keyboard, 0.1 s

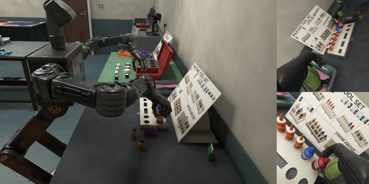R 123 545 847, -3 100 2, 98 2 22, 29, tips 16 27 124, 24 70 126, 6 71 125, -10 43 56, -22 42 51. L 10 446 1239, 1 100 0, -79 1 61, 43, tips 15 -17 124, 23 -76 126, 7 -76 126, -10 -40 66, -21 -39 60. Base. Camera 620, 1 44 90, 100 -2 0

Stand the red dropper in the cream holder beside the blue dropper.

R> f2 x14
